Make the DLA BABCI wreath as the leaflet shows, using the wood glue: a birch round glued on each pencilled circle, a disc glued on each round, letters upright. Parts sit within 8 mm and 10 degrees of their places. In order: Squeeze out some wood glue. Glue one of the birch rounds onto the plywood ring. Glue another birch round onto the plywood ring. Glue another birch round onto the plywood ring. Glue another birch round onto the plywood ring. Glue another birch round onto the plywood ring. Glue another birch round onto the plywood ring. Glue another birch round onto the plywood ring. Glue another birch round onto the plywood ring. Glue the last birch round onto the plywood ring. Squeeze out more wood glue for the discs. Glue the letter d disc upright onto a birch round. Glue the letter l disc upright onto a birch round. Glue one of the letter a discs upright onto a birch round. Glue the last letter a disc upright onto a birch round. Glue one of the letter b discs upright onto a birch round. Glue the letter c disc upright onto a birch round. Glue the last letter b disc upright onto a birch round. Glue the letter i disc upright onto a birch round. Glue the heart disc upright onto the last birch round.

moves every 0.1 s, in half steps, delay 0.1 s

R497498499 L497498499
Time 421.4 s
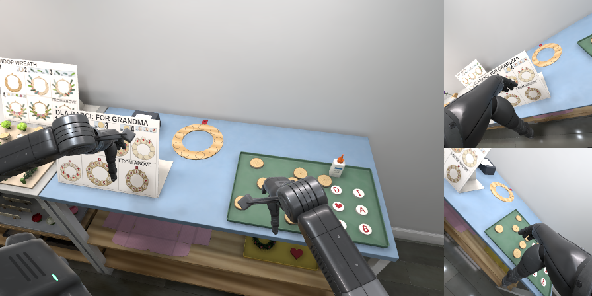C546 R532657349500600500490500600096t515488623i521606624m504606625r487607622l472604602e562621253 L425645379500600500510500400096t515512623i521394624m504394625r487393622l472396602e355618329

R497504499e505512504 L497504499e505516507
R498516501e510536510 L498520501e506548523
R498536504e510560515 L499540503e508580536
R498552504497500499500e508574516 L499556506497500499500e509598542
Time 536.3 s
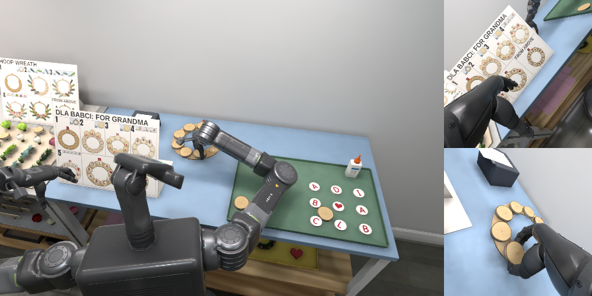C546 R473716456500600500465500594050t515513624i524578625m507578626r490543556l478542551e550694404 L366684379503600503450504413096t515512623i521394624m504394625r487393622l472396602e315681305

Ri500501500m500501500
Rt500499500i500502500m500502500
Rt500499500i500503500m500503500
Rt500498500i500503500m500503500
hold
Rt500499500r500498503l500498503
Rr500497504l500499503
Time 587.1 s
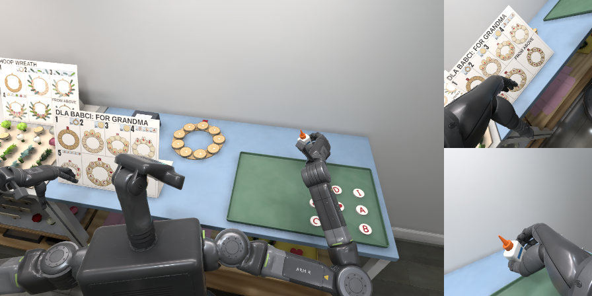C546 R582681437479551583587471539038t515519625i520572625m504572625r488571621l472569609e585700318 L366684379503600504450504413096t515512623i521394624m504394625r487393622l472396602e315681305

R603510482513574544500
R586526486511562536500
R566544492508548528500
R539562494503530517500e500504507
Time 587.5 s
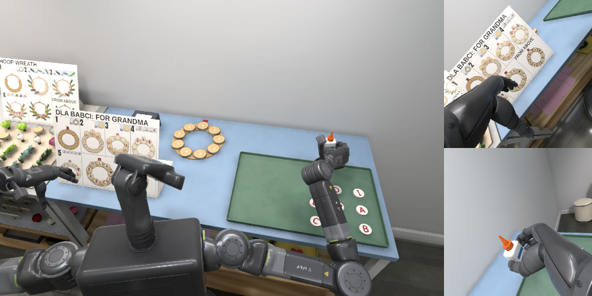C546 R601683435504542591600494498038t515519625i520572625m504572625r488571621l472569609e586699322 L366684379503600503450504413096t515512623i521394624m504394625r487393622l472396602e315681305

R519566497501516509500
R506558498
R500542500
R499520498
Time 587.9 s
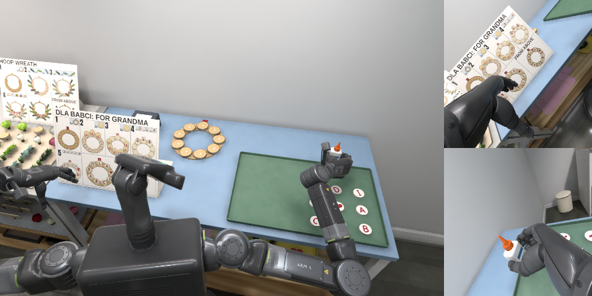C546 R607697434514541590599503484038t515519625i520572625m504572625r488571621l472569609e585700321 L366684379502600503450504413096t515512623i521394624m504394625r487393622l472396602e315681305

R499506498
hold
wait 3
R498498501500502500500
hold
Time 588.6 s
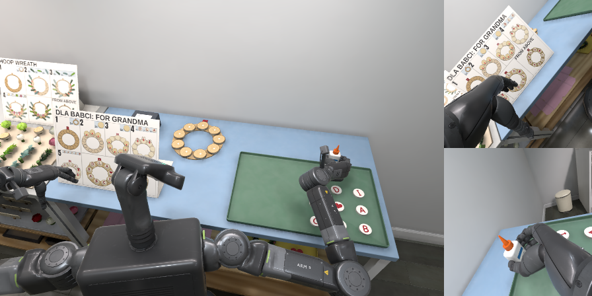C546 R607699434514541590599503484038t515519625i520572625m504572625r488571621l472569609e585700320 L366684379503600503450504413096t515512623i521394624m504394625r487393622l472396602e315681305

hold
R498496501
hold
hold
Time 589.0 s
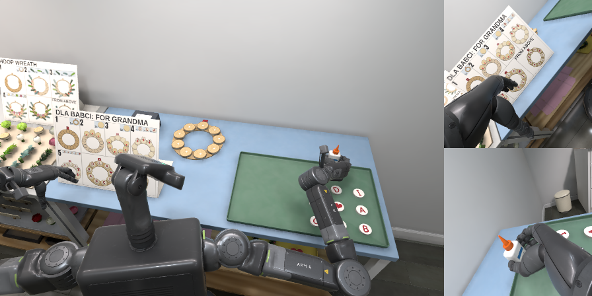C546 R607699434515541590598503483038t515519625i520572625m504572625r488571621l472569609e585700321 L366684379503600503450504413096t515512623i521394624m504394625r487393622l472396602e315681305

R499510498503500498500
R499522498507500496500
R499528498
R499522498
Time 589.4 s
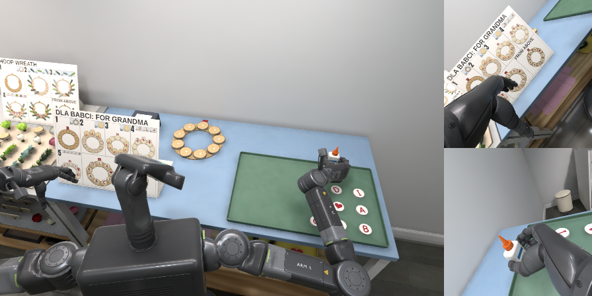C546 R607701434515539591599502483038t515519625i520572625m504572625r488571621l472569609e585700320 L366684379503600503450504413096t515512623i521394624m504394625r487393622l472396602e315681305

R497516499
R498510501t500509498i500495499m499498499r501498500
R498504501t500503500i500498500m500499500r500499500
R500500500t500499500i500501500m500501500r500501500
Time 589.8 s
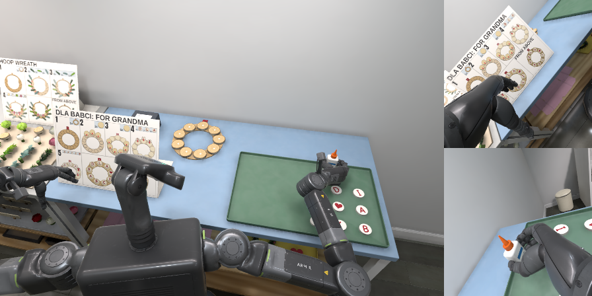C546 R607705434515538591599501483039t515518625i520572625m504572625r488571622l472569609e585701319 L366684379503600503450504413096t515512623i521394624m504394625r487393622l472396602e315681305

Rt500499500i500502500m501502500r500501500l500502500
Rt500499500i500502500m500502500r500502500l500503500
Rt500498500i500503500m500503500r500503500l500504500
Rt500495500i500506500m500506500r500507500l500507500
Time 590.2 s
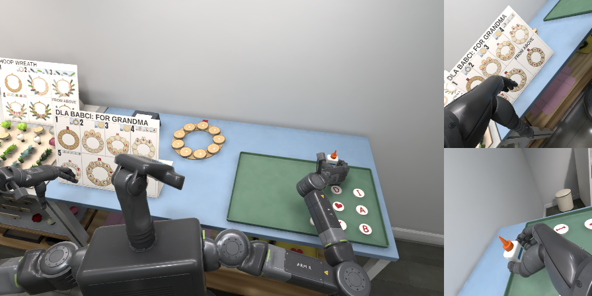C546 R607705434515538591599501483043t515516625i521574625m504574625r488574622l472572609e585701319 L366684379503600503450504413096t515512623i521394624m504394625r487393622l472396602e315681305

Rt500491500i500511500m500511500r500512500l500516500
Rt500492500i500510500m500510500r500511500l500515500
hold
hold
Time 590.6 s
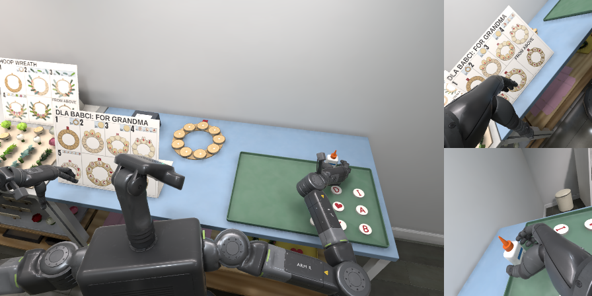C546 R607705434515538591599501483062t515508625i521585625m504585625r488585622l472588609e585701319 L366684379503600503450504413096t515512623i521394624m504394625r487393622l472396602e315681305

hold
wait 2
R496490486
R493480471
R491470449e484520460
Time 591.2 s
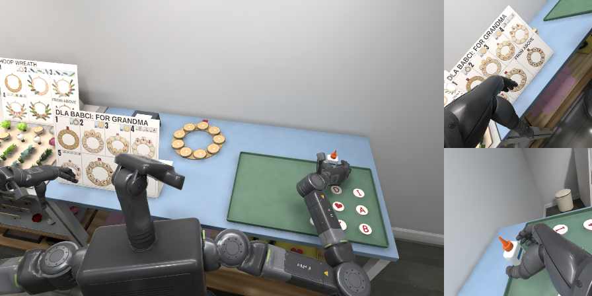C546 R606703432515538591599501483065t515507625i521586625m504586625r488587622l472589609e584701317 L366684379503600503450504413096t515512623i521394624m504394625r487393622l472396602e315681305

R488462436499498498500e479526447
R488458429492490495500
R488458429484478489500
R492466434468462480500
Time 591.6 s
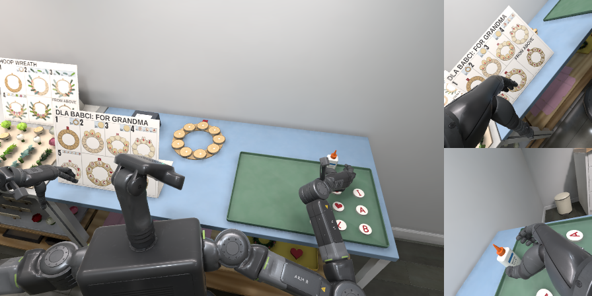C546 R604697421512541590599499487065t515507625i521586625m504586625r488587622l472589609e581705309 L366684379503600504450504413096t515512623i521394624m504394625r487393622l472396602e315681305

R495474439457448473500
R495482451449440468500e477442437
R497488457448436467500e482438452
R495498465447434465500e491440475
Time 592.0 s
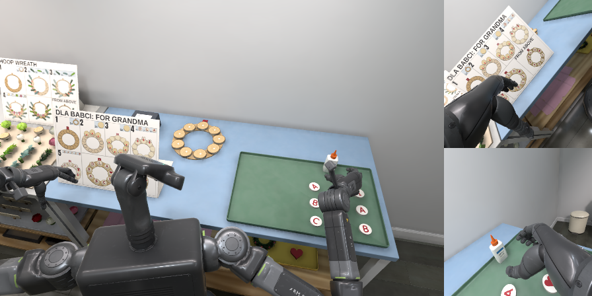C546 R603694409493565576596482524065t515507625i521586625m504586625r488587622l472589609e576698294 L366684379503600504450504413096t515512623i521394624m504394625r487393622l472396602e315681305

R495508470447436465500e499448491
R494514475445436466500e509456506
R492518477446436468500e516466521
R492518479448436467500e519470530
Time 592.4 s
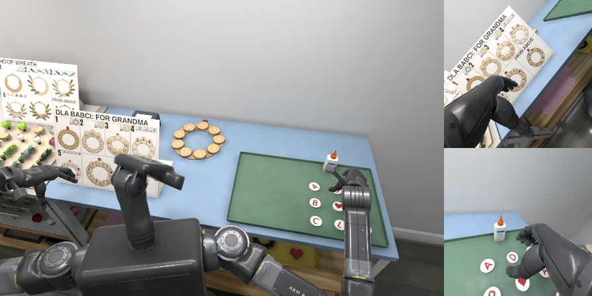C546 R602697401485591539567480572065t515507625i521586625m504586625r488587622l472589609e576686293 L366684379503600504450504413096t515512623i521394624m504394625r487393622l472396602e315680305

R490518480452440469500e519474533
R492514484460450474500
R493512485466460479500
R496508490476472484500
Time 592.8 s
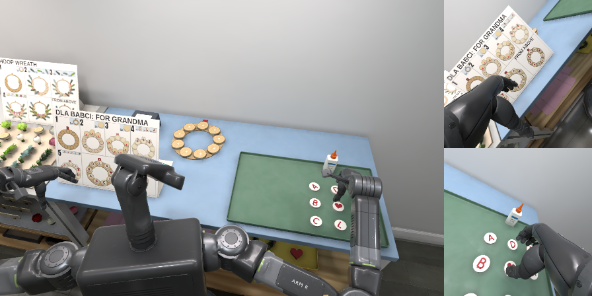C546 R601700397494599511538492592065t515507625i521586625m504586625r488587622l472589609e579682297 L366684379503600503450504413096t515512623i521394624m504394625r487393622l472396602e315681305

R497506495484480489500
R498502497491490494500
hold
hold
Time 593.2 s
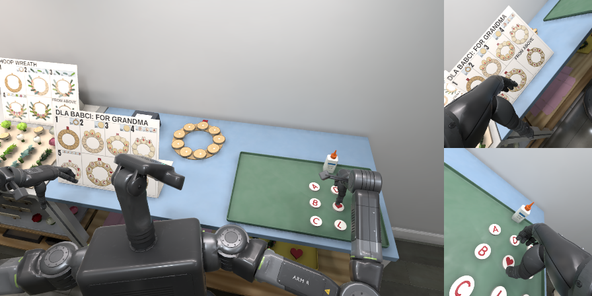C546 R601701395500600500526500597065t515507625i521586625m504586625r488587622l472589609e580680300 L366684379503600504450504413096t515512623i521394624m504394625r487393622l472396602e315681305

hold
Ri500501501m500499500
Rt500496500i499506501m500489498r500494499l501499500
Rt500489500i497513500m500467480r500472489l503482501
Rt500484499i495516498m501461461r502456466l506457488
Rt500486498i496512497m502473459r502464451l506454466
